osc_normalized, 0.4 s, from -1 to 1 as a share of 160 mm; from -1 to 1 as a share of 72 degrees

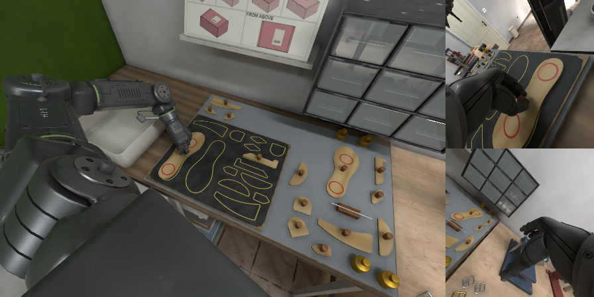R 399 -339 292, 33 9 -94, 91 24 34, 81, tips 13 -10 103, 18 89 104, 3 90 105, -11 90 102, -24 88 86. L 346 443 45, 0 0 -100, 16 99 0, 10, tips 11 -26 104, 19 -47 105, 5 -50 105, -8 -35 48, -18 -35 43. Base. Head 40 52. Camera 109 49 613, 47 40 -79, 64 -77 0

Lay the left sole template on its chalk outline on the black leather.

[0.000, 0.000, 0.000, 0.000, 0.000, 0.000, -1.00, 0.000, 0.000, 0.000, 0.000, 0.000, 0.000, 0.000, 0.000, 0.000, 0.000, 0.000, 0.000, 0.000, 0.000, 0.000, 0.000, 0.001, 0.031, 0.000, 0.001, 0.036, 1.00, 0.000, 0.000, 0.000, 0.000, 0.000, 0.000, 0.000, 0.000, 0.000, 0.000, 0.000, 0.000, 0.003, 0.006, 0.001, 0.000, 0.000, 0.000, 0.000, 0.000]
